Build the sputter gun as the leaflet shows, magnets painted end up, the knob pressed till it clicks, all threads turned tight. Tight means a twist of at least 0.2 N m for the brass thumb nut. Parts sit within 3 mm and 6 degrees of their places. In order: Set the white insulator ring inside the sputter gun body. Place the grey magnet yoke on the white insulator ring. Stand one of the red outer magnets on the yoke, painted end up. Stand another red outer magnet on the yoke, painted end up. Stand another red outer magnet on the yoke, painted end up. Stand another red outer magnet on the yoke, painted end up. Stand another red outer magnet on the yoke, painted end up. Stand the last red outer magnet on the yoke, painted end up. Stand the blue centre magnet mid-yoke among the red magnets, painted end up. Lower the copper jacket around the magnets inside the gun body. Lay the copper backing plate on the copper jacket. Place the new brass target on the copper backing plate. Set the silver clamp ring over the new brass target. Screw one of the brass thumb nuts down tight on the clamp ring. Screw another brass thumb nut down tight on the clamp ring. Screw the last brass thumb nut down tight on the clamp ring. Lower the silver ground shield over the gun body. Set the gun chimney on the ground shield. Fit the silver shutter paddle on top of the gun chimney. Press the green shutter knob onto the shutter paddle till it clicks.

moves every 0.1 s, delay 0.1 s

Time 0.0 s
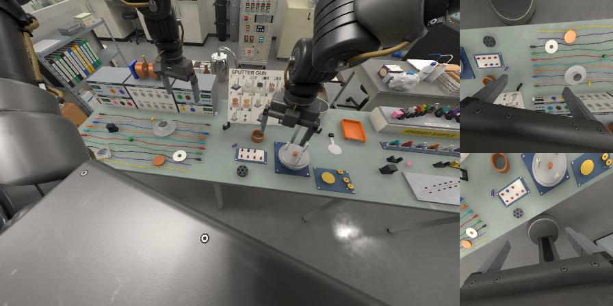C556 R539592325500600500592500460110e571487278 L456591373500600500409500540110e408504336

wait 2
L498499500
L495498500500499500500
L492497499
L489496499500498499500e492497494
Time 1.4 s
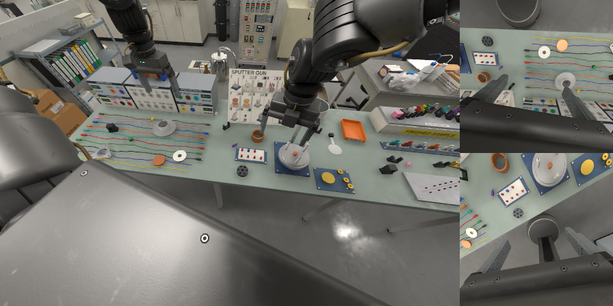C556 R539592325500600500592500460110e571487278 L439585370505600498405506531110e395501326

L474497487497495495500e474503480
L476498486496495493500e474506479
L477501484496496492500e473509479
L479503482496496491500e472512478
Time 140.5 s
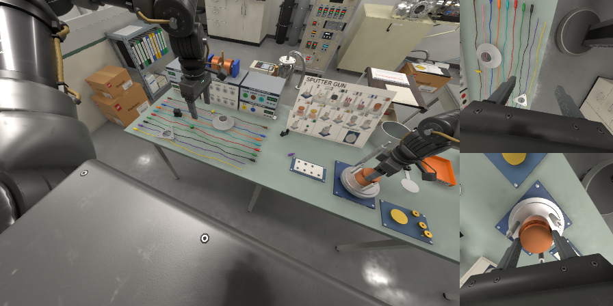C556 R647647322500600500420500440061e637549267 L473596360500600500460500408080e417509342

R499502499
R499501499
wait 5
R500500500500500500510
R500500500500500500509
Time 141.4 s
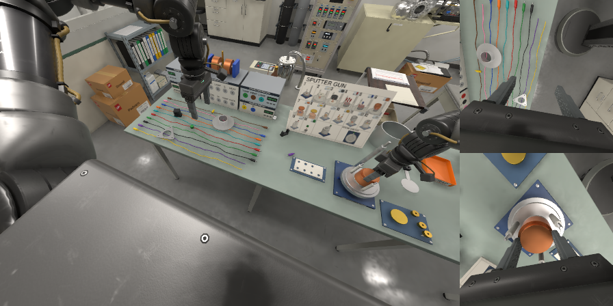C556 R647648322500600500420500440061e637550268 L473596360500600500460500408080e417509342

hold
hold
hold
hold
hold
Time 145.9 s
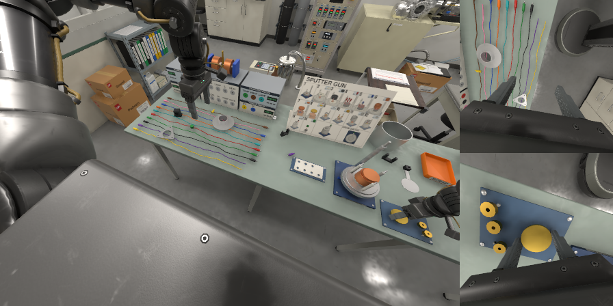C556 R677672287500600500401500488059e649566244 L473596360500600500460500408080e417509342

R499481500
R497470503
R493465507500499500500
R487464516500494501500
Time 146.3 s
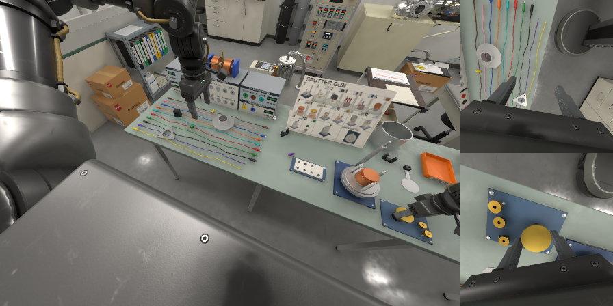C556 R676664287500600500401500488059e650561242 L473596360500600500460500408080e417509342

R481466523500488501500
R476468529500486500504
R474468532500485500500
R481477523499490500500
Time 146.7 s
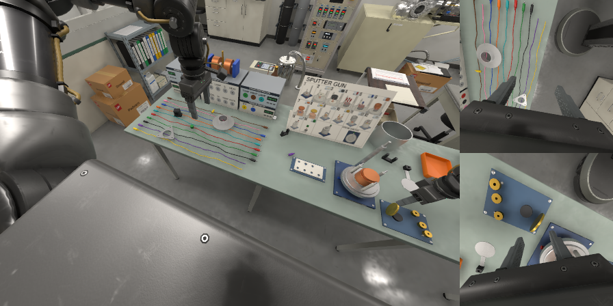C556 R669651296500600501403500474051e650552245 L473596360500600500460500408080e417509342

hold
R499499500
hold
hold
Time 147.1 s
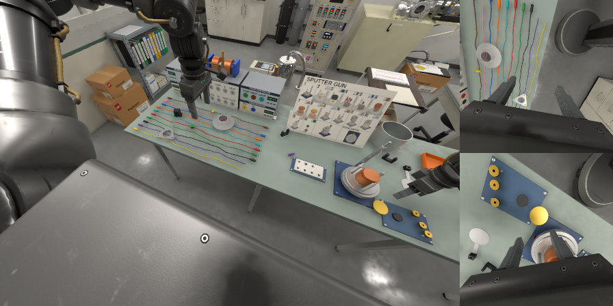C556 R665645301500600500406500466054e648548249 L473596360500600500460500408080e417509342

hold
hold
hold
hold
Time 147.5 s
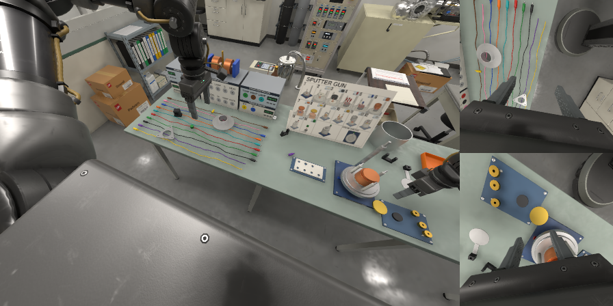C556 R664645301500600500406500466054e648548249 L473596360500600500460500408080e417509342

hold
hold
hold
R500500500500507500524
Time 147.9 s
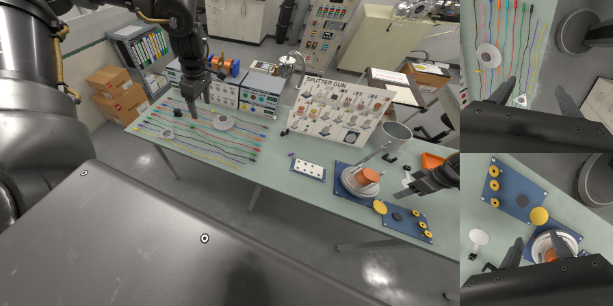C556 R664645301500600500406500466054e648548249 L473596360500600500460500408080e417509342

R500501499499515500500
R500503497499525499500
R499505496499533499500
R499505496499538500500
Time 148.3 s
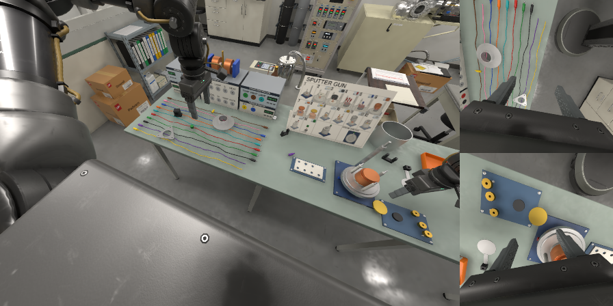C556 R665646301500600499400500492078e648549249 L473596360500600500460500408080e417509342

R500505496498541501500
R500505495498542501500
R499506496498542500500
R499506496499542500500
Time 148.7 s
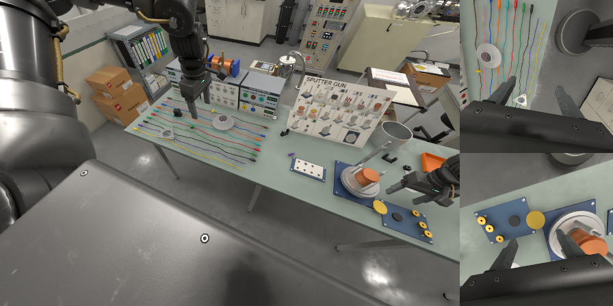C556 R664648299498600497410500543078e649554248 L473596360500600500460500408080e417509342

R498506496499542501500
R499506496499542502500
R499507498499542502500
R499507498499542502500
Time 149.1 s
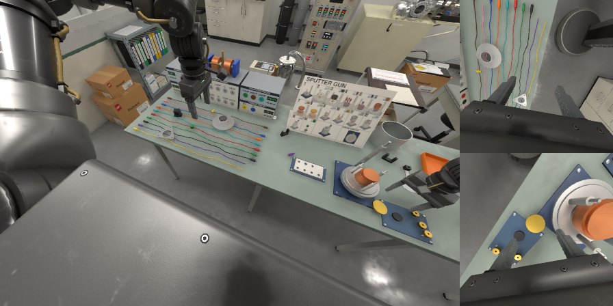C556 R664650298495600497451500587078e649558247 L473596360500600500460500408080e417509342

R499506498500542501500
R500506498500541501500e503506490
R500507498500537501500
R500510498501529501500
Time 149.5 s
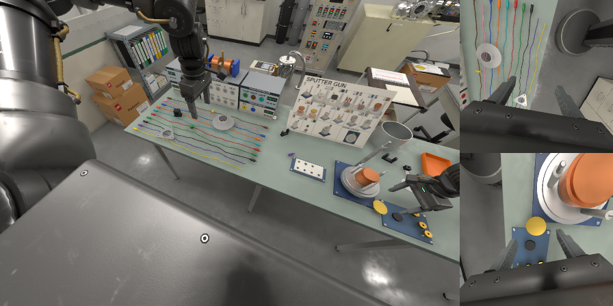C556 R664653297492600500509500600078e650562243 L473596360500600500460500408080e417509342

R499515497501518501500
R499521498500509501500
R500525499
R500525500
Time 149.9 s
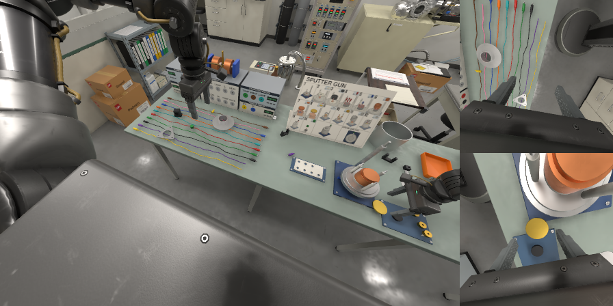C556 R664660296491600503539500592078e650567241 L473596360500600500460500408080e417509342

R500521500
R500512500
hold
hold
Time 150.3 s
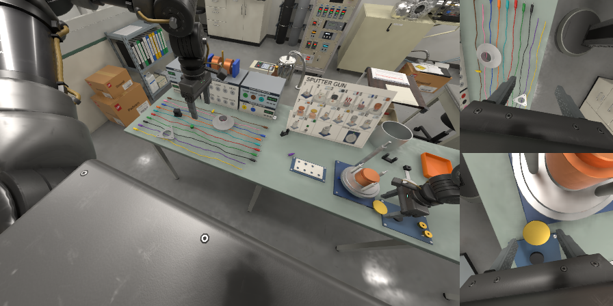C556 R664668296491600503539501592078e648572243 L473596360500600500460500408080e417509342

hold
hold
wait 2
R498505501
R497511502
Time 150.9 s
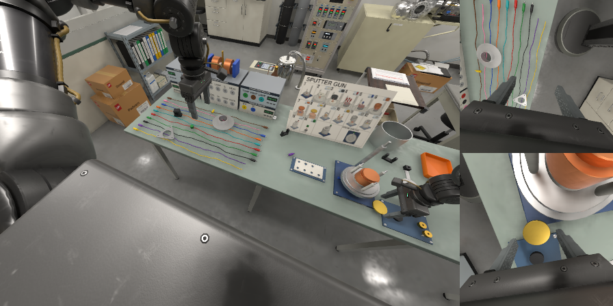C556 R664668296491600503539501592078e648572243 L473596360500600500460500408080e417509342

R498513502
R499511501
R499507500501500500500
hold
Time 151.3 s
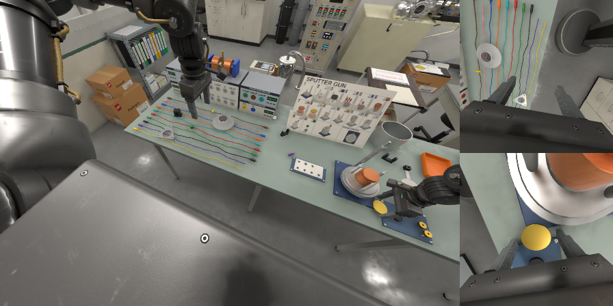C556 R663673296491600503539501592078e647575245 L473596360500600500460500408080e417509342

hold
hold
R500500500500500500476
hold
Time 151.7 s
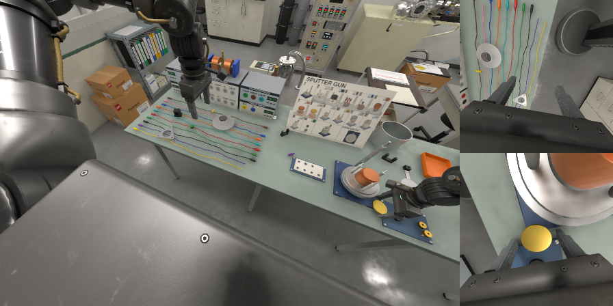C556 R663673297491600504539500592078e647575245 L473596360500600500460500408080e417509342

hold
hold
hold
hold
R500499500500500500493
